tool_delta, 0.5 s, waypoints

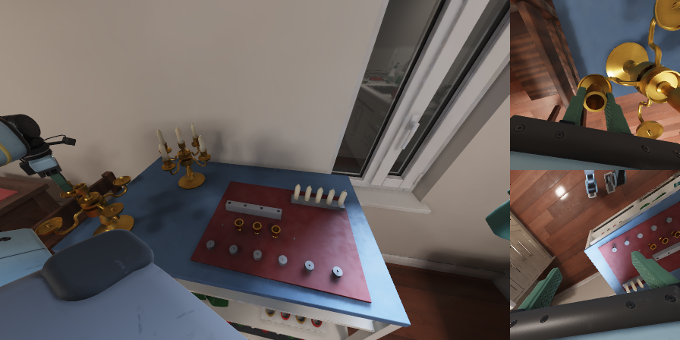R 250 110 53, 0 100 0, -86 0 50, 110. L -659 395 443, 4 100 -2, 78 -4 -62, 30. Base. Head 30 36. Camera 590, 0 59 80, 100 0 0

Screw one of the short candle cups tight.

R500500500 L500499500499501612470
